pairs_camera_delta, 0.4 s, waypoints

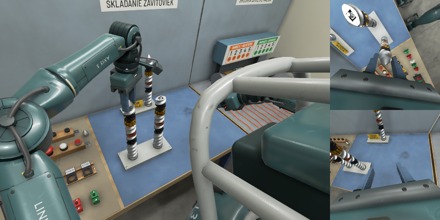R 193 -30 717, -64 15 75, 63 -47 62, 62. L -115 -20 564, -8 77 63, -28 59 -76, 37. Base. Camera 651, 7 -76 -64

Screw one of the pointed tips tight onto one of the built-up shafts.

R: position x=+0 y=+0 z=+0 | L: position x=+0 y=-1 z=+0 rotation rx=+4.5 ry=-40.2 rz=-32.9 | base forward=+0 left=+0 turn_left=+0.0
